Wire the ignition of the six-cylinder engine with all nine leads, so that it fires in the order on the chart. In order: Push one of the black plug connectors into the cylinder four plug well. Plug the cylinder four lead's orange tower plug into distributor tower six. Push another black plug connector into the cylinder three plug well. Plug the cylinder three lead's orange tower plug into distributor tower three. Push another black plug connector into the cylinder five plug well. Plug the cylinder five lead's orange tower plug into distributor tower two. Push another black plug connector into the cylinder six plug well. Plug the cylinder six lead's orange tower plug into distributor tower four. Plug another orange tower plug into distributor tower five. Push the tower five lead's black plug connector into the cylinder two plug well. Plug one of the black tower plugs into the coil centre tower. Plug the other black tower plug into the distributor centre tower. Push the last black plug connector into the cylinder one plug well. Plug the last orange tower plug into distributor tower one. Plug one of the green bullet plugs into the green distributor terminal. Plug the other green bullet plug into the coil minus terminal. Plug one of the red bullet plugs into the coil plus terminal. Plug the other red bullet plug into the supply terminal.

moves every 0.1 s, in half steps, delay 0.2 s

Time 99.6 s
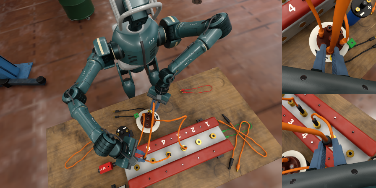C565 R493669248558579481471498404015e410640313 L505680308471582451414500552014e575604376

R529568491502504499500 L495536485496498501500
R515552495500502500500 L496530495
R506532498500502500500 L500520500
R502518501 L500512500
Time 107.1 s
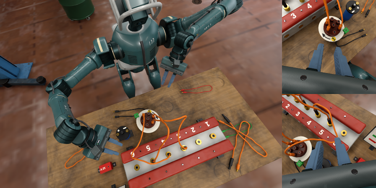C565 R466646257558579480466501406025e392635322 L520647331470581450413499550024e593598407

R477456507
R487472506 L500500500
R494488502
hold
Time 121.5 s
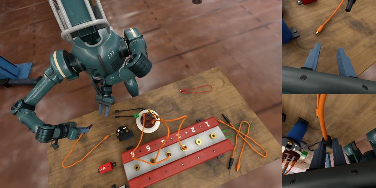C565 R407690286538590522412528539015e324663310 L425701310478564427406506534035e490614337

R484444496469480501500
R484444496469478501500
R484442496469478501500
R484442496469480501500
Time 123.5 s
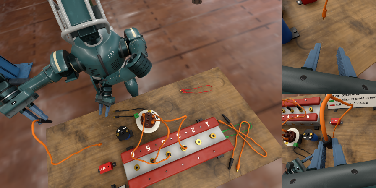C565 R391628283548574453423510437015e318645314 L425701310478564427406506534035e490614337

R496480499489492499500e495498506
R499492498
hold
hold
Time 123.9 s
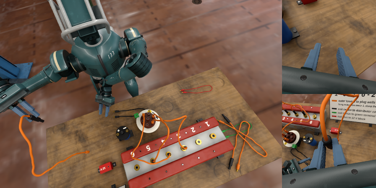C565 R389620283553567448429500429015e317644316 L425701310478564427406506534035e490614337

hold
hold
hold
hold
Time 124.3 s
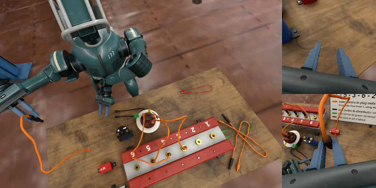C565 R389620283553567448429500429015e317644316 L425701310478564427406506534035e490614337

hold
hold
hold
hold
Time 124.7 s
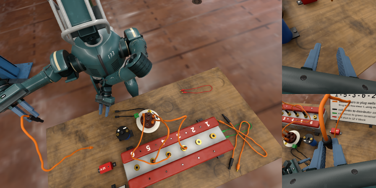C565 R389620283553567448429501429015e317644316 L425701310478564427406506534035e490614337

hold
hold
hold
hold
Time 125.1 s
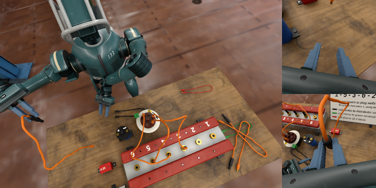C565 R389620283553567448429501429015e317644316 L425701310478564427406506534035e490614337

hold
hold
hold
hold
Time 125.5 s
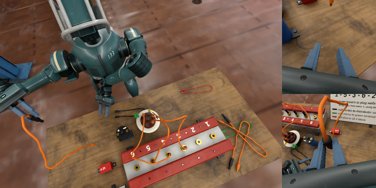C565 R389620283553567448429501429015e317644316 L425701310478564427406506534035e490614337

hold
hold
hold
hold
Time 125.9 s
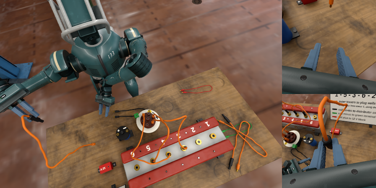C565 R389620283553567448429501429015e317644316 L425701310478564427406506534035e490614337

hold
hold
hold
hold
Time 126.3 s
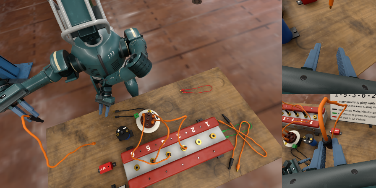C565 R389620283553567448429501429015e317644316 L425701310478564427406506534035e490614337

hold
hold
hold
hold
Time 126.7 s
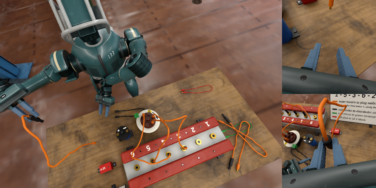C565 R389620283553567448429501429015e317644316 L425701310478564427406506534035e490614337

hold
hold
hold
hold
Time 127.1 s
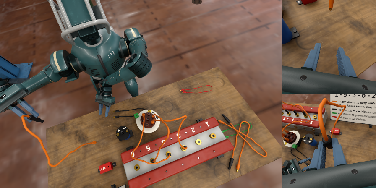C565 R389620283553567448429501429015e317644316 L425701310478564427406506534035e490614337

hold
hold
hold
hold
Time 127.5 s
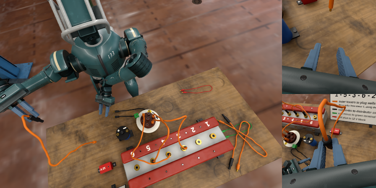C565 R389620283553567448429501429015e317644316 L425701310478564427406506534035e490614337

hold
hold
hold
hold
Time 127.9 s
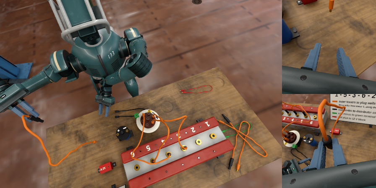C565 R389620283553567448429501429015e317644316 L425701310478564427406506534035e490614337

hold
hold
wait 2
L500500492
L498500480502500501500
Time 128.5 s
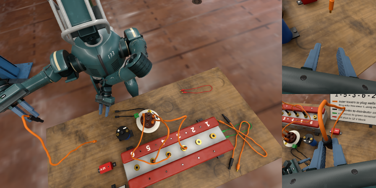C565 R389620283553567448429501429015e317644316 L425701310478564427406506534035e490614337

L493502464505500503500
L491504448507500504500e506500500
L488504433510500505500
L486504425510500505500
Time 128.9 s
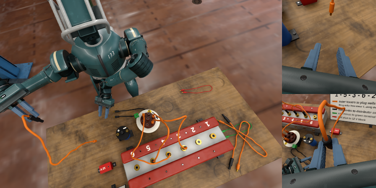C565 R389620283553567448429501429015e317644316 L424701305477566428406505534035e492614337

L484506426510500505500
L484508432
L485510442502500501500
L484512455e496532487
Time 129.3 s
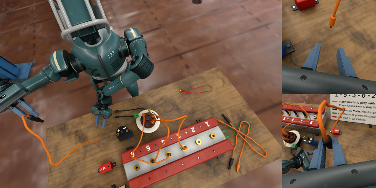C565 R389620283553567448429500429015e317644316 L421703290475570433406499534035e492616336

L488508468501500502500e507534488
L494506479e510528491
L497502489500500500500
hold
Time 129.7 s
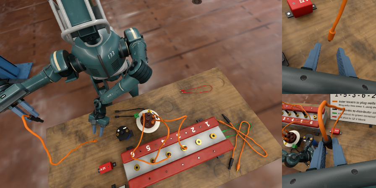C565 R389620283553567448429501429015e317644316 L418705280474571434406498534035e491622334

hold
hold
L498500492
L493500485
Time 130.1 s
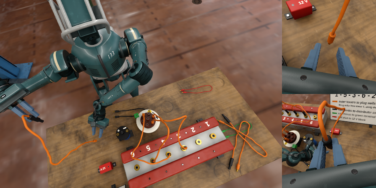C565 R389620283553567448429501429015e317644316 L418705279474571434406497534035e491624333

L489502476501500502500e498522492
L485504471e505534490
L490510474501500502500
L492512481
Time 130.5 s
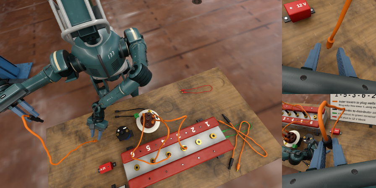C565 R389620283553567448429501429015e317644316 L416706275474571434406497534035e490625333

L494512487
L496510493e503522495
L499506496
hold
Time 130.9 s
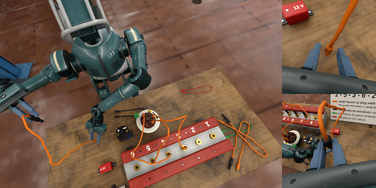C565 R389620283553567448429501429015e317644316 L415708271473571435406496534035e489631331

hold
L500500500500500500465
hold
hold
hold
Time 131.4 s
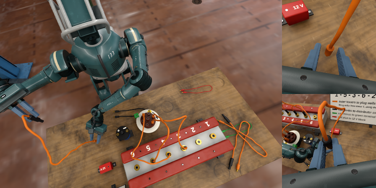C565 R389620283553567448429501429015e317644316 L415709271473571434406496534033e490633331

hold
hold
hold
hold
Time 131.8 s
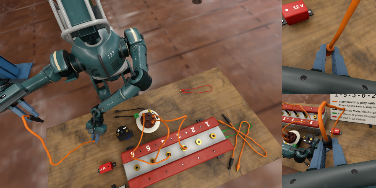C565 R389620283553567448429501429015e317644316 L415709271473571434406496534014e490633331

R508502498 L502494506
R519506492498498501500 L508484512500498500500
R537514485498494501500 L519472521500492500500
R552520478499490498500 L532464530500484500500
R565524472499488498500 L545458537498478499500e524460516
R571526466499488498500 L555458538498472499500e522456518
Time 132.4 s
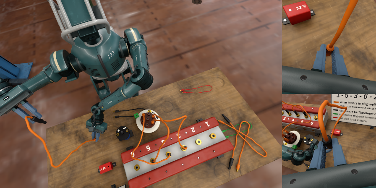C565 R393621281554567448431500428015e319644313 L416705273475571434405496532013e492630331

R576528462499488498500 L563458535498468499500
R578532462499488496500 L569460534499464496500
R578532462499488496500 L571464535499464496500
R576532462498488499500 L574464536497464497500e521462523
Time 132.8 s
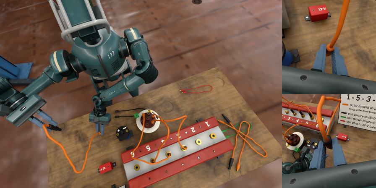C565 R408627274559566454438501422015e327647306 L428696281489569429401497513014e498622335

R574534463498490501500 L576466538497464497500e520462523
R572536462499492498500 L576470538497464497500e521468523
R569536460499492498500 L569474536497466497500e517474520
R569538460500492500500 L566474532497466497500e514478519
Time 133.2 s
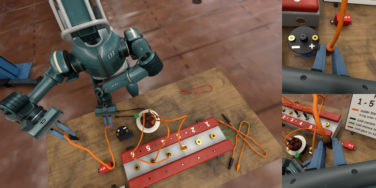C565 R425634266563565459445501417015e337651299 L443688289509568427401499487014e503614340

R569536458498492501500 L563474529497466497500e512478517
R568538456500492500500 L561474528497464497500
R567538459500492500500 L554474526497464497500
R567538459500492500500 L551476524496464495500
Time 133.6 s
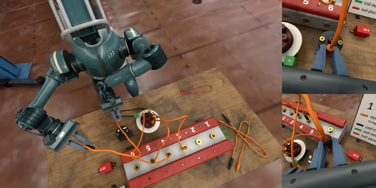C565 R440642257566565463450500413015e348654294 L458683296528566430407500463014e507609344

R566540463499492502500 L548480521494466495500
R563546466501492504500 L546484520495466497500
R560552469501492504500 L546496515497466497500
R556558473501492502500 L546508507497468497500e495502497
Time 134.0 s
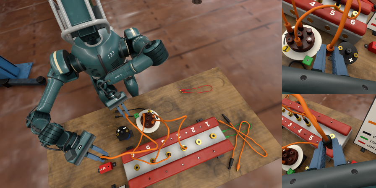C565 R454651248567566467456500410015e360657291 L469678301547563438420501440014e508606346

R553566476501494502500 L550528491495472497500
R550572479501496502500 L551540481495476497500
R548576479501496502500 L549540475498484499500
R545576482501494504500 L542530473500492500500
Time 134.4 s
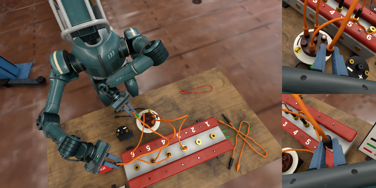C565 R467663243568568472462500408015e371661290 L479679302561561449436500423014e508607346

R540570486 L538520474500498500500
R532562488501498502500 L537514476
R519552492 L533508478
R510540497 L527506479
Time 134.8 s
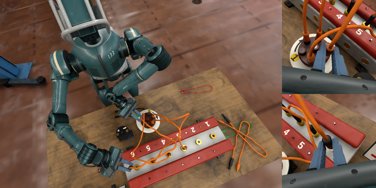C565 R476679239567570475465500406015e380666291 L489686297566560454443500418014e511612344

R504526499500500500500e498504501 L519504486
R500514500e498500499 L512504492
R498504501 L507502496
R500502500
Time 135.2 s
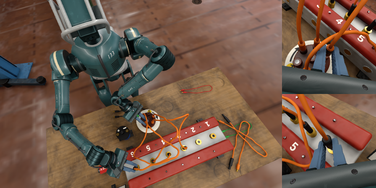C565 R479689238567570476466500406015e383669292 L495688293566560454443500418014e515614345

hold
R500500500
hold
hold
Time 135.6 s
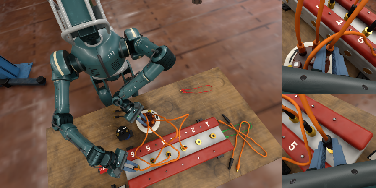C565 R479689238567570476466500406015e382669292 L496688292566560454442500418014e516614345

L498500501
R498500499 Le494494500
hold
L500498500
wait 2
